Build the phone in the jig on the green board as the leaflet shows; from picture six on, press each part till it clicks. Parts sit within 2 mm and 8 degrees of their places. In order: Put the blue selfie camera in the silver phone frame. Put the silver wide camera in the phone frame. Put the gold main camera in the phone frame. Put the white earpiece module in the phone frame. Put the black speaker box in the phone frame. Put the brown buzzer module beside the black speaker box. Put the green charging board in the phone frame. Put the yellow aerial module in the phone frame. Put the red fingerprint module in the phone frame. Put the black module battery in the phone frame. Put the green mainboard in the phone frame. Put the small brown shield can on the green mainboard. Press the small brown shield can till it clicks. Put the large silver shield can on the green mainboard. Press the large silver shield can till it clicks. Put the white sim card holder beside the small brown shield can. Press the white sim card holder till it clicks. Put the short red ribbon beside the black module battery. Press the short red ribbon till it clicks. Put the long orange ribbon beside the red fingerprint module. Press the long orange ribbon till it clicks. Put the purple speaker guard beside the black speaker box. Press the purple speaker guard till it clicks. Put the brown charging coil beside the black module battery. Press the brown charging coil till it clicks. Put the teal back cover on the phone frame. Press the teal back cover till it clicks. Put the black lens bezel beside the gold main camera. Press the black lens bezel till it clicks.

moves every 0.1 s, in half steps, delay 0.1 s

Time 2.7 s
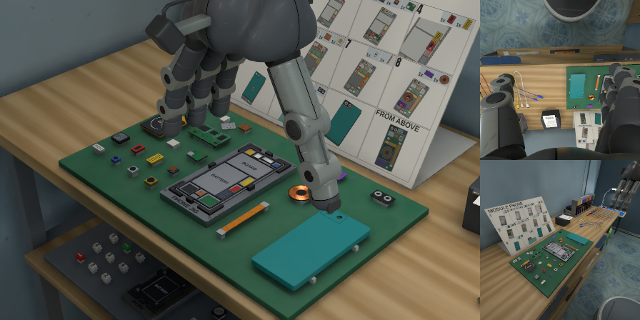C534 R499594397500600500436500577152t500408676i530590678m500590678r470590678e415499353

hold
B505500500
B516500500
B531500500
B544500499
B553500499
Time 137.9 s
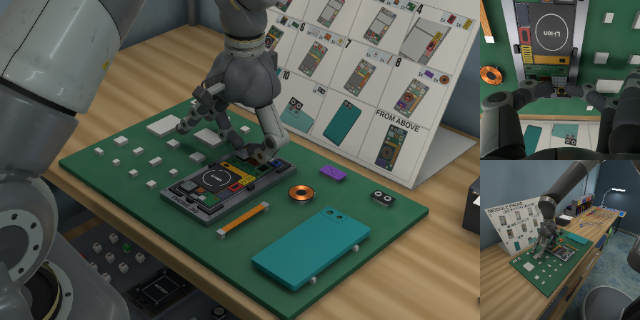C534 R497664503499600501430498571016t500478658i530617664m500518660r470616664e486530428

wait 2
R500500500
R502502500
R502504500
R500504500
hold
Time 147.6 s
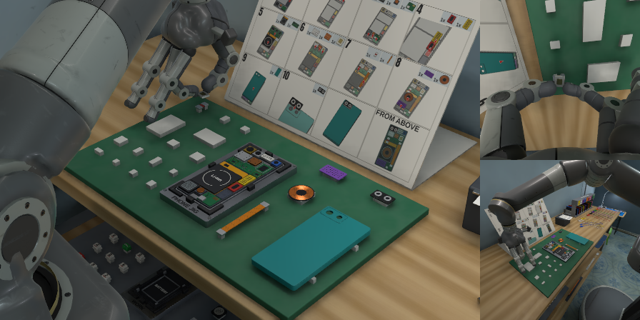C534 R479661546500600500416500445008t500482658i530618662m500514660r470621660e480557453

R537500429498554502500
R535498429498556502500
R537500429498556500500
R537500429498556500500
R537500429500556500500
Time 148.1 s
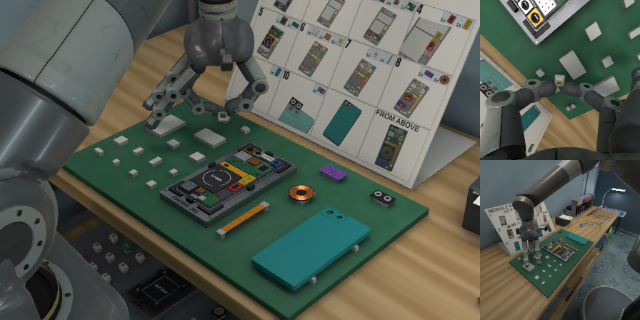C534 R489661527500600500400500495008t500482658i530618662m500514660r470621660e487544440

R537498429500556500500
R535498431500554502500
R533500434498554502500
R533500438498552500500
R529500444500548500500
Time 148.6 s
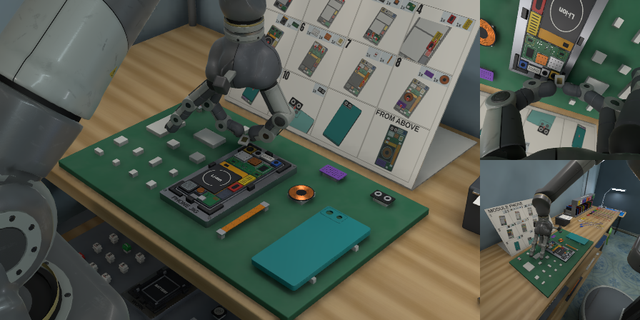C534 R499661507500600501412499547008t500482658i530618662m500514660r470621660e489533428

R525504450500538500500
R521508458498526500500
R516512474498512500500
R508514488
R502510494
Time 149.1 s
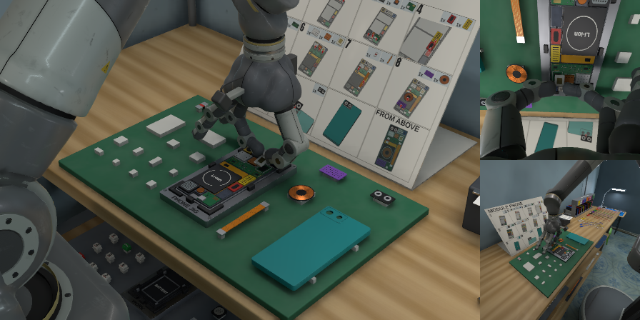C534 R505663495500600501430500572008t500482658i530618662m500514660r470621660e489528423

R500504498500500500500
hold
hold
R502502502488498510500
R504504506480498520500
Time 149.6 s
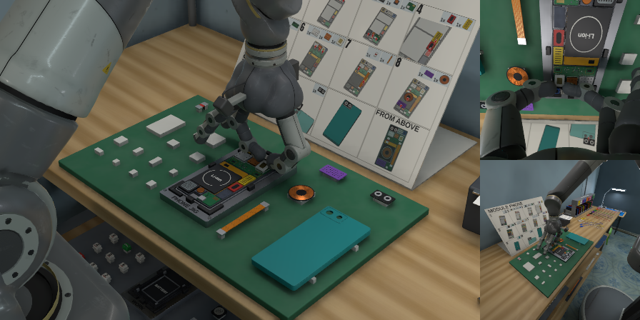C534 R505664494497600497430500571008t500482658i530618662m500514660r470621660e491530424

R504504506486500516500
R500502502
R498500498
R500504500
hold
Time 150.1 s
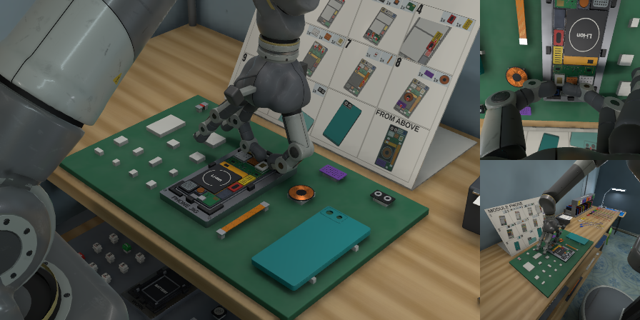C534 R505665495490599491430500571008t500482658i530618662m500514660r470621660e494535426

hold
hold
Rm500499500
Rt500499500m500499500
Rt500498500m500502500
Rt500497500m500503500
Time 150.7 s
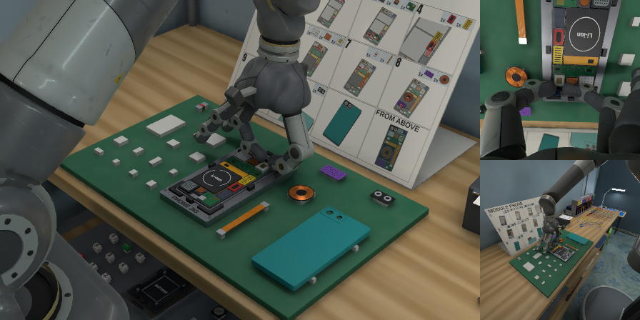C534 R506665495490599491430499571009t500482658i530618662m500514659r470621660e494535426

Rt500498500
hold
R498496498502500498500
R496490496506500494500
R494490494510500490500i500501499r500501499
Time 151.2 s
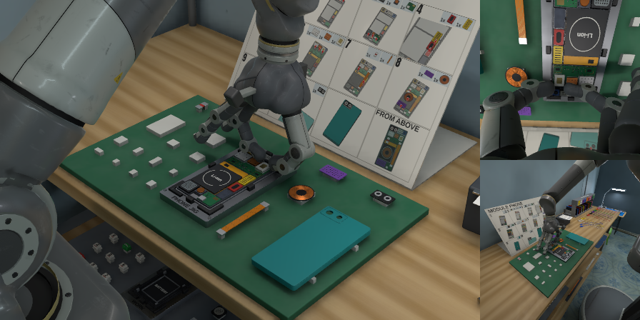C534 R505665495491599492430499571013t500480658i530618662m500516659r470621660e494535426

R490496492512500486500i500504497r500502498
R492500492510500488500t500501500i500505496r500503497
R496500496506500494500i500505496m500501501r500504496
R500500498r500505496
hold
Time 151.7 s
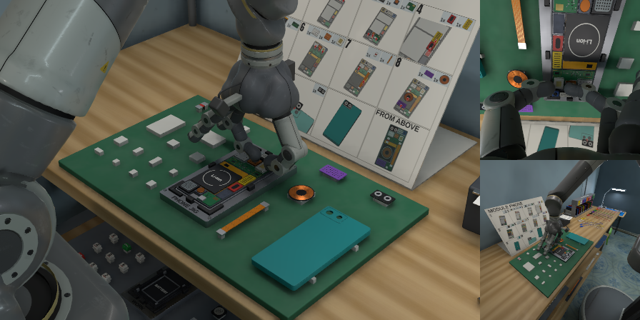C534 R504664494500600500430500571013t500480658i530623658m500517660r470620661e489528422

Rt500505499i500501499m500495500
hold
Rt500505500m500495500
Rt500504500m500495500
Rt500503500m500495500
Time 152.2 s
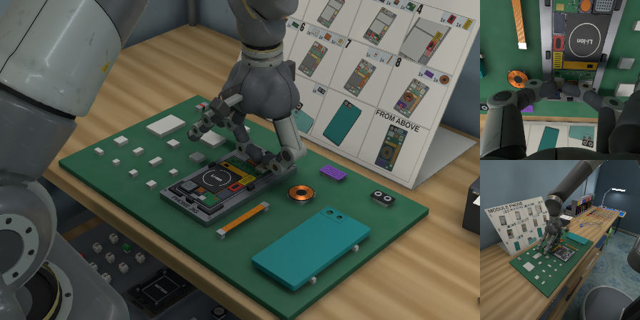C534 R504664494500600500430500571004t500485658i530625657m500512660r470625657e489528422

Rt500504500m500495500
R500502500t500504500
R500506500t500500499m500499499
R500508500t500501499i500497502m500497499r500497502
R500508500i500496504r500496503
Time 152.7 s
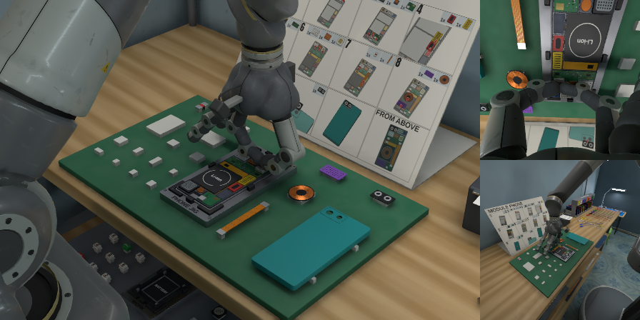C534 R504665494500600500430500571000t500488658i530625657m500508660r470625657e489528423

R502510500i500495504m500497499r500495504
R502512498
R500514498i500499501
R500516498r500498502
R500516498
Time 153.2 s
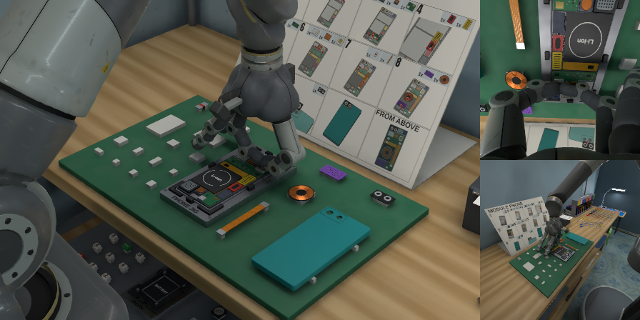C534 R504665494500600500430500571000t500488657i530617664m500508659r470619661e489529423

hold
hold
R500506498t500501501m500498501
R500494498t500499501i500502498m500501501r500503497
R498484502t500497501i500503497m500504501r500506495
R496476508t500497500i500504496m500506500r500506495
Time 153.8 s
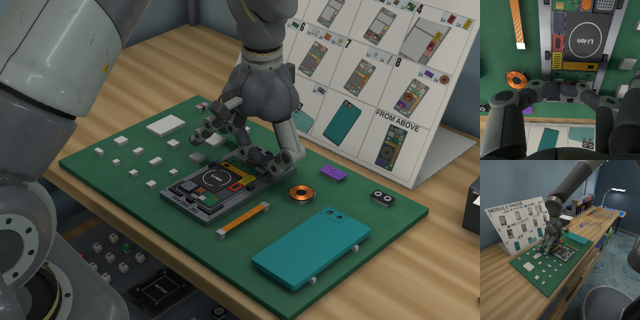C534 R504665494500600500430500571000t500487658i530621660m500508660r470618662e489528423

R486480528t500494500m500508500
R475488550
R467494570i500503497r500501499
R461498581m500501500
R457500589
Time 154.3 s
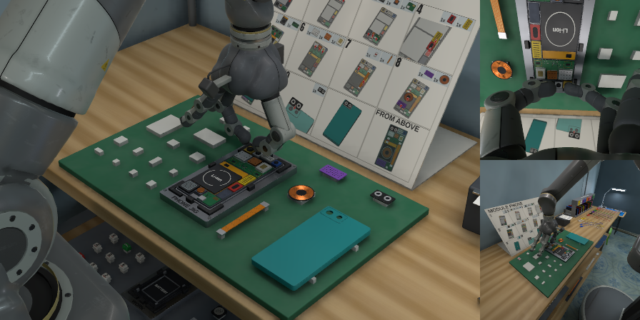C534 R499661504500600500430500571012t500481658i530621661m500517660r470624657e486530428

R455500593i500503497
R453500595
R455500593i500503497
R457500587i500503497
R461500581i500503497
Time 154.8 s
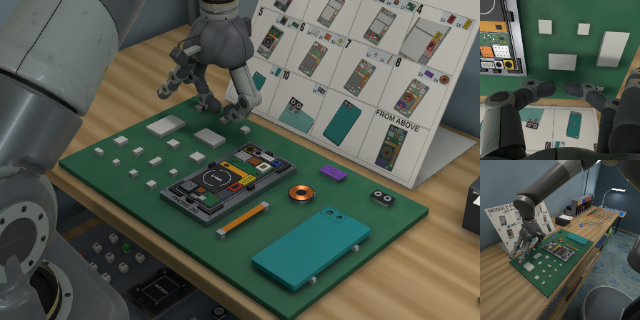C534 R487661529500600499430500571013t500481658i530618663m500517660r470625657e480542444

R467502568i500503497
R475506554
R483510538i500505496
R488514524
R494510510i500506495
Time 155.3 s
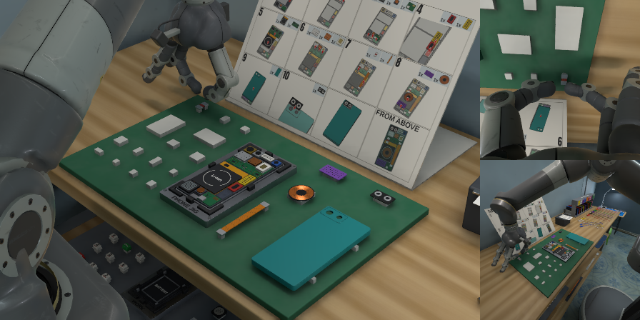C534 R479662546500600499430500571013t500481658i530616664m500517660r470625657e473555456

Ri500505496
Ri500505496
hold
R500502500
R500510500500502500500
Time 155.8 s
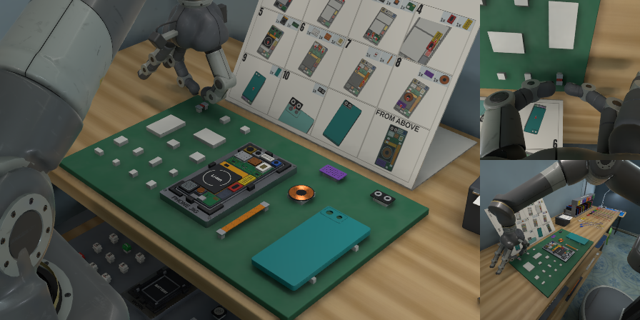C534 R478663548500600500430500571013t500481658i530623658m500517660r470625657e472557456

R502518500500504500500i500502498
R502520502
R500516502
R500510500
R500506498i500503497
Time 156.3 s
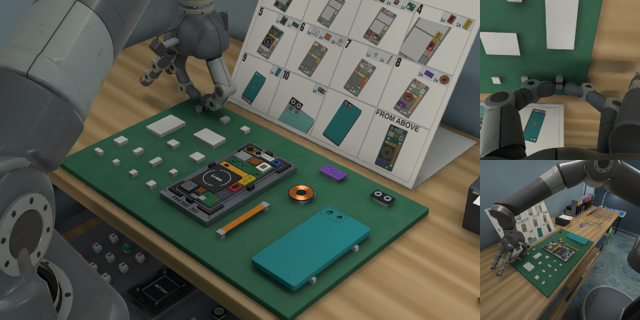C534 R478667548500600500431500573013t500481658i530623659m500517660r470625657e473559458

hold
hold
R500500500
Rt500505500i500502498m500495500
hold
Rm500495500
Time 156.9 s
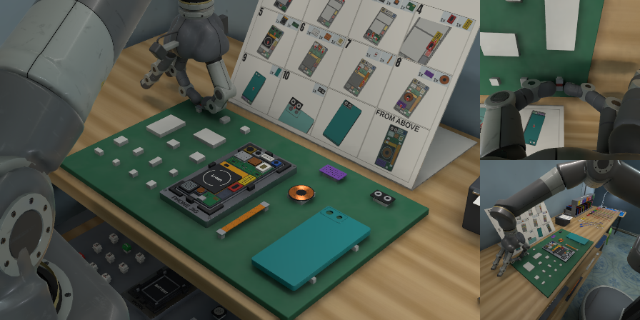C534 R478668548500600500431500573009t500483658i530622659m500515660r470625657e473559458

Rt500504500m500495500
Rt500499500m500498499
Ri500502499r500497502
Ri500501499r500496504
Rt500502499i500499500m500498499r500496504
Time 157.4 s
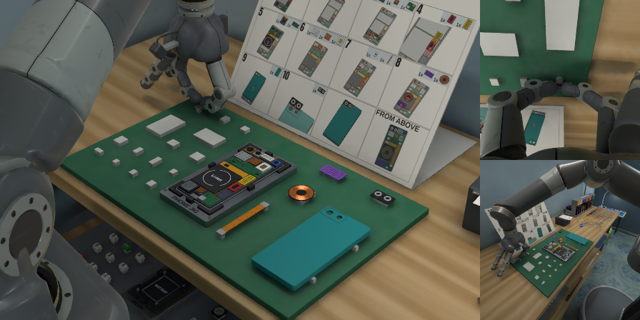C534 R478668548500600500431500573005t500484658i530622659m500512660r470623658e473559458

Ri500498502r500496503
Ri500497503r500499501
hold
R500494500i500499500r500499501
R500482500i500501499r500500499
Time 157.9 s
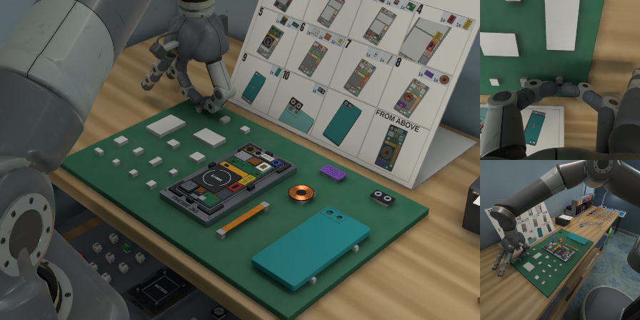C534 R478668548500600500431500573004t500484658i530619662m500512660r470621660e473559458

R502474488
R508470470r500499500
R515474450e523448462
R519486430e529442452
R523494414
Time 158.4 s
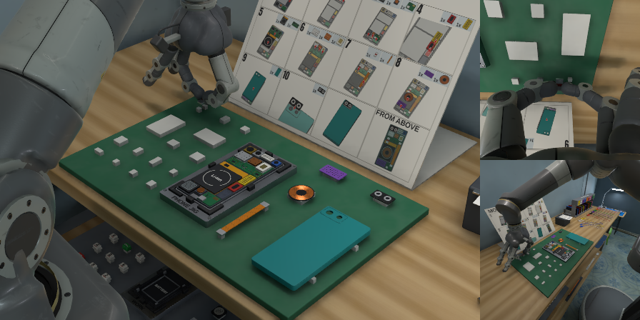C534 R480662540500600500431500573004t500484658i530618663m500512660r470619661e475551452

R525498404
R527498400500498500500
R527500402
R525500408
R521500418
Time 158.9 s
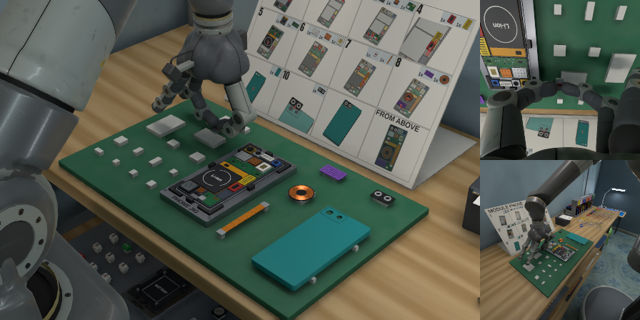C534 R487661514500600501431499572004t500484658i530618663m500512660r470618662e481534436

R517502432
R513506444
R511510460498498500500
R508514480
R502514492
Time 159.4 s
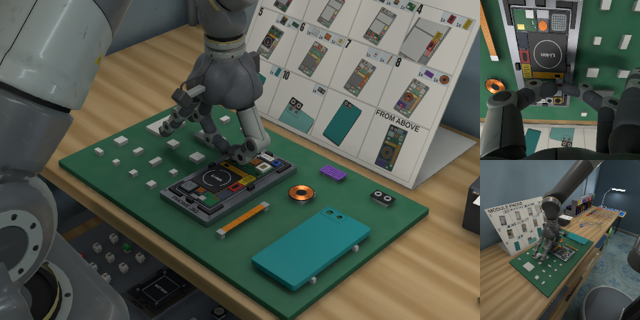C534 R491663498500600501430500571004t500484658i530618663m500512660r470618662e483526426

hold
hold
hold
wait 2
R500502500
R502504500
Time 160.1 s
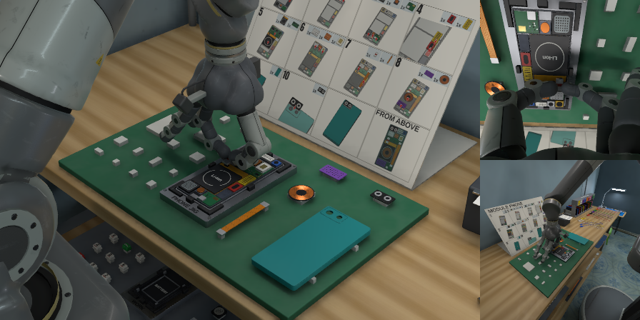C534 R491664498500600500430500571004t500484658i530618663m500512660r470618662e484527426

R502504500
R500502500
hold
hold
Rt500501500i500502499m500499500
R500500500t500500501i500501500m500499500
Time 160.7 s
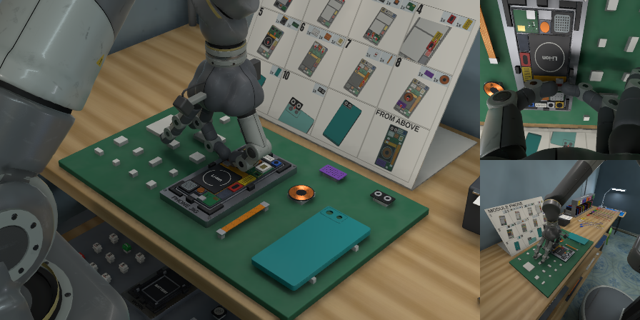C534 R491665498500600500430500571004t500484658i530618663m500512660r470618662e484528427

Rt500498500m500502500
Rt500497500m500503500
Rt500498500i500501499m500504500r500502499
Rt500499500i500505496r500504497
Rt500500499r500504497
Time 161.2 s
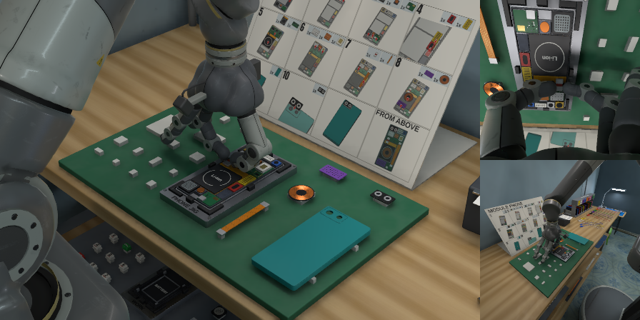C534 R491665498500600500430500571010t500482659i530617664m500515661r470620661e484528427

Rr500504497
R500498500i500505496
R500492500m500500499
R500492500t500505500i500503497m500494499
R500496498
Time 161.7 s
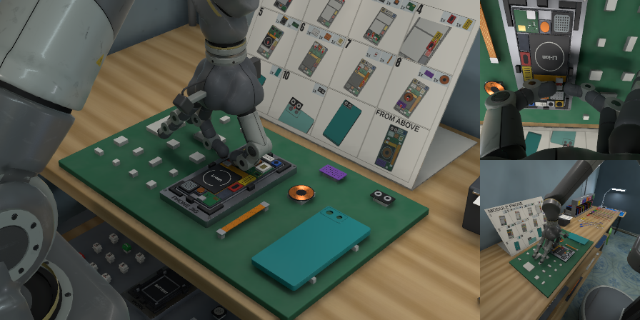C534 R491664498500600500430500571010t500482658i530624658m500516660r470625657e484527426

R500498498498502500500m500495500
Rt500504500m500495500
R500500500500500500500t500504500m500496500
Rt500504500
R500502500t500500499i500498501m500498499
R500506500t500500499i500496503m500497499r500498502
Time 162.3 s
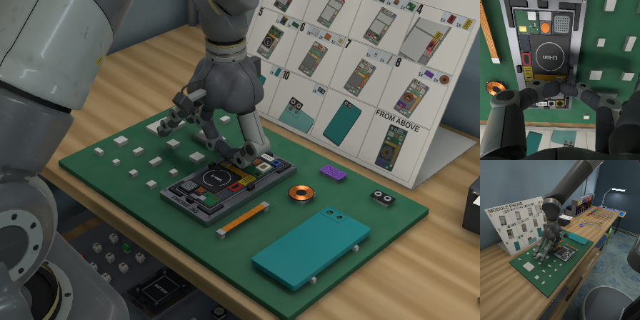C534 R491664498500600500430500572000t500489658i530625657m500509661r470625657e483527426

R500508500i500496504r500497502
R500506500r500497502
R500508500i500497503r500498501
R500510500i500499500r500497502
R500512498
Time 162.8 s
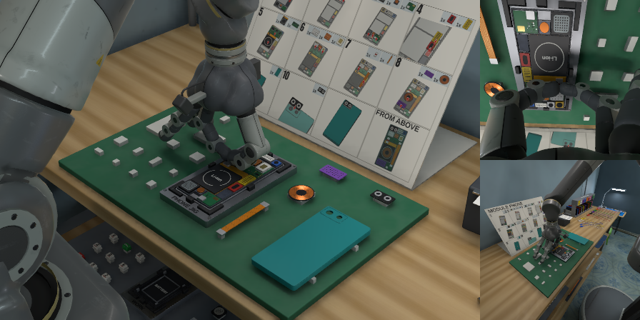C534 R491665498500600500430500572000t500488657i530620661m500508660r470621660e484528427

R500514498i500499500r500498502
Ri500499501
hold
Ri500499501
hold
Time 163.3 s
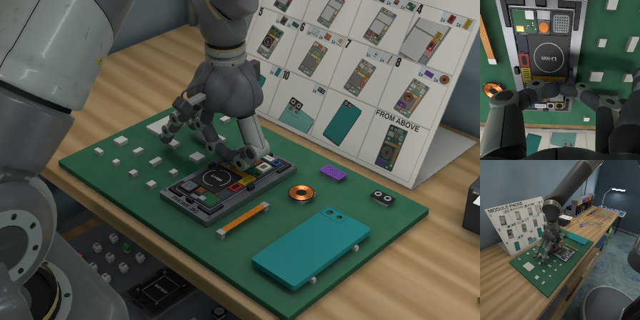C534 R491666498500600500430500572000t500488656i530619662m500507659r470618662e484528427

hold
R500502498
R500492498i500501499m500500501r500501499
R500482496t500499501i500504497m500502501r500504497
R502476492t500497500i500506495m500505500r500506495
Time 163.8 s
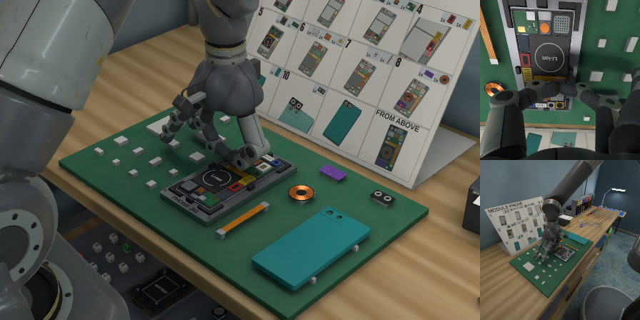C534 R491665498500600500430500572000t500488658i530618662m500508660r470618662e484527427

R506478474500500502500t500493500i500506495m500508500
R507488452502500502500m500507500r500503497
R511494432502500502500
R513496420502500504500
R513500420502500504500
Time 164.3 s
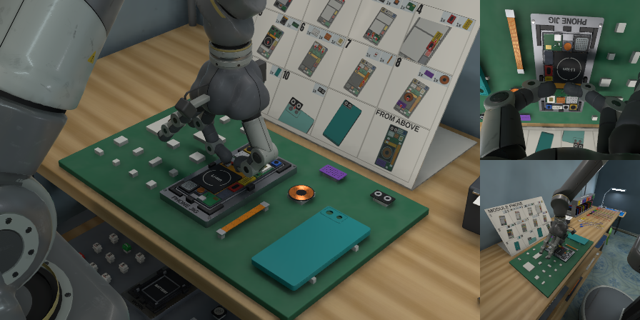C534 R493660486499600501430498572012t500481658i530625657m500516660r470624657e483521418

R511502422502500502500
R509502432502500502500
R509504444
R507510462500500502500
R504514478
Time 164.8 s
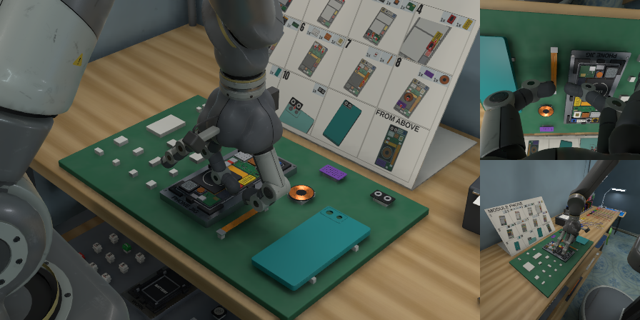C534 R496662466497600504430495571012t500481658i530625657m500517660r470625657e483515404

R502510490
hold
R500500500
hold
R500502500
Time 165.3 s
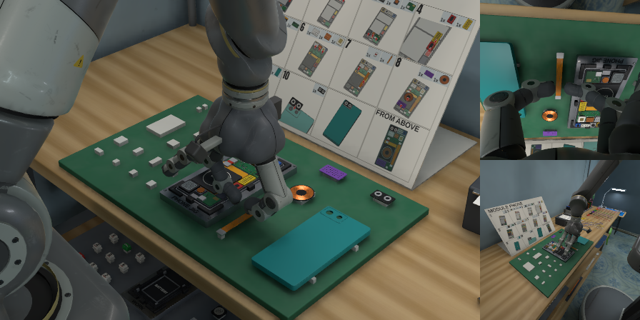C534 R496663465497600504430495571012t500481658i530625657m500517660r470625657e484515404

R500512500
R500520500
R500522500
R498516500
R498510500
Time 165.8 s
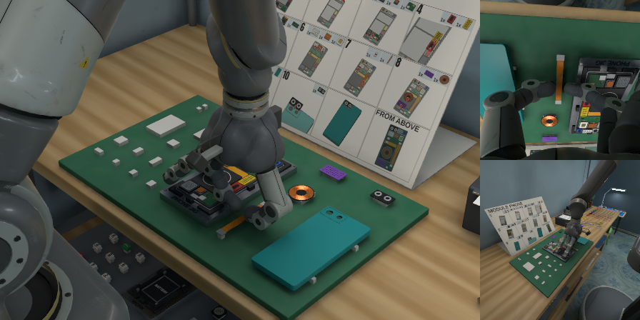C534 R496667465496600503430495572012t500481658i530625657m500517660r470625657e485517407

R500506500
hold
hold
hold
Rt500505500m500495500
hold
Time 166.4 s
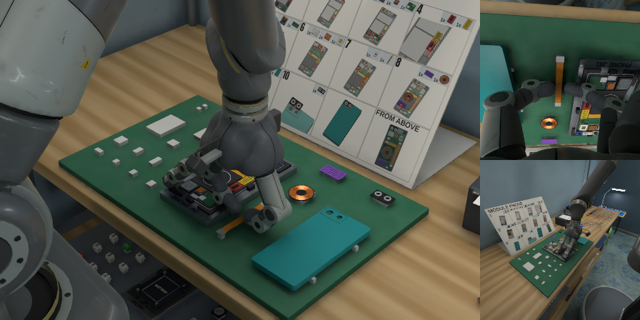C534 R496668465496600504430495571012t500481658i530625657m500517660r470625657e486518407

Rt500505500m500495500
Rt500504500m500495500
Rt500503500m500495500
Rt500499500i500498501m500498499r500498502
Rt500500499i500496503m500498498r500496503
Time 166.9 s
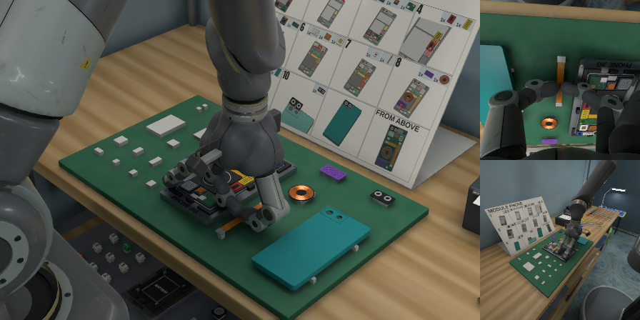C534 R496668465497600504430495571001t500486658i530625657m500511661r470625657e486518408

Ri500496504r500495504
Rm500499499r500496504
Ri500496503r500497503
Ri500499501m500499500r500496503
R500496500500500500500r500499501
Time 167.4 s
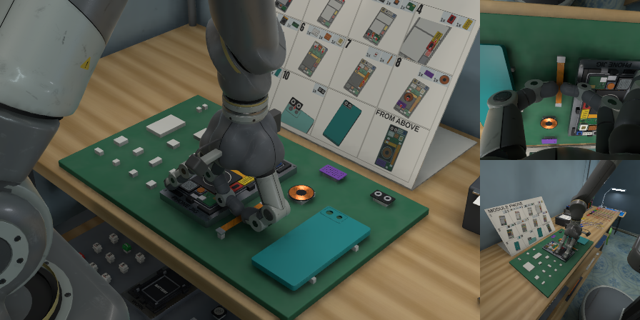C534 R496668465496600504430495571002t500485658i530621660m500510660r470621660e486518407

R502488498i500497502
R500478506i500499500r500501499
R494468524498500498500
R493472542496500498500i500499500
R491486556496500498500r500499501
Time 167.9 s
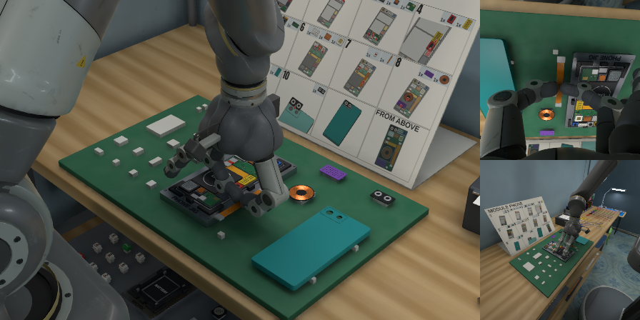C534 R495662469497600503430495571002t500485658i530619661m500510660r470620661e484516406

R491498558496502496500r500498502
R493504552i500500501r500498501
R493510538498500498500r500501499
R498516518
R500514506
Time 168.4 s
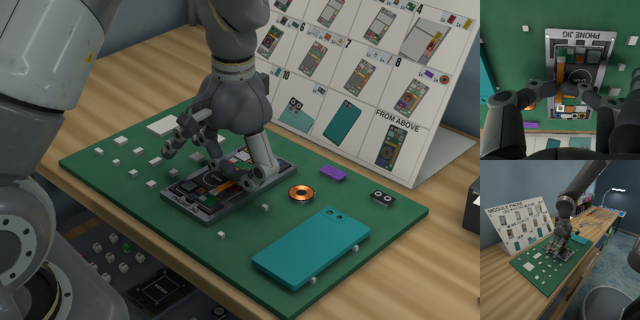C534 R493663482499600500430499572002t500485658i530619662m500510660r470617664e483520416

hold
hold
hold
R502500500
R502500498
R502502498
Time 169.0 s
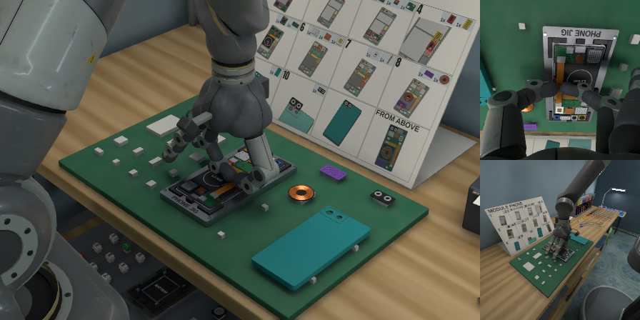C534 R493664482499600500430499572002t500485658i530618663m500510660r470618663e484521417

R500504500
R500504500
R500502500
hold
hold
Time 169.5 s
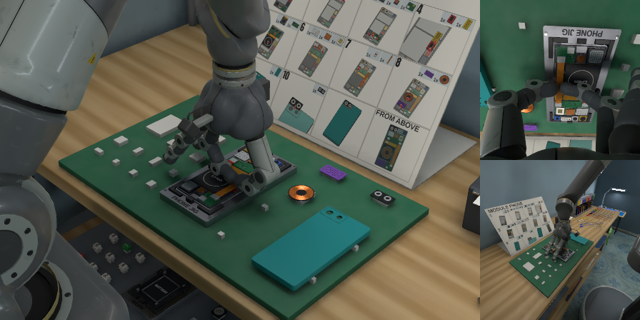C534 R494665482499600500430499572002t500485658i530618663m500510660r470618663e484522417

Rr500501499
Rm500499500r500501500
Rt500498500m500502500
Rt500497500m500503500r500501499
Rt500495500m500505500r500499501
Rt500495500i500502498m500507500r500501500
Rt500497500i500504496r500504497
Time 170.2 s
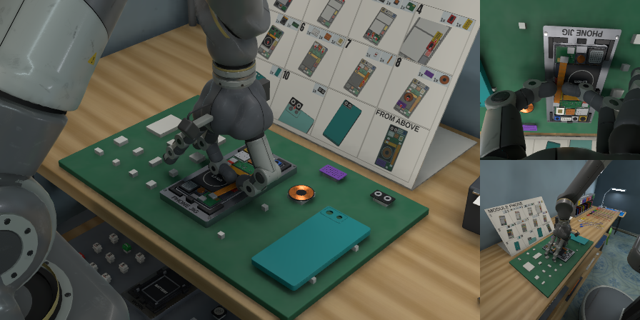C534 R494665482499600500430499572008t500482658i530618663m500514660r470618663e484522417

Ri500505496m500503500r500505495
Ri500505496r500505495
Rr500505496
R500498500i500501499
R500494500
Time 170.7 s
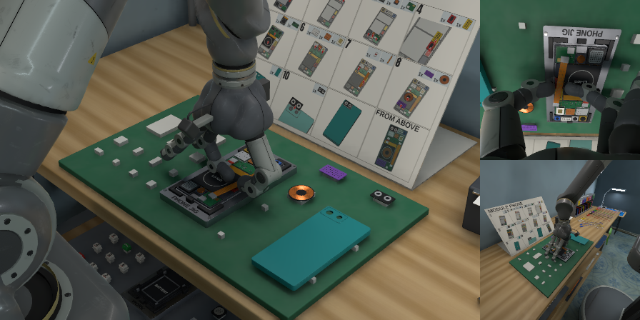C534 R494665482499600500430499572015t500480658i530623658m500518660r470620661e484522417

R500490500i500502498r500504496
R500488500
R502490502500506500500r500504497
R504494504500518500500r500505496
R506498506500530500500t500492500m500509500r500503497
